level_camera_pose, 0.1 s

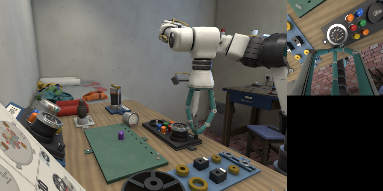R 181 230 545, 0 100 0, 50 0 87, 0, tips 0 -6 200, 6 3 200, -6 3 200. Camera 1126, 0 20 98, 100 -1 0
R545557386500600500550500587000t500500500i500500500m500500500

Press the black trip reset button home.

R545559386500600500550500587000t500505498i494496497m506496497
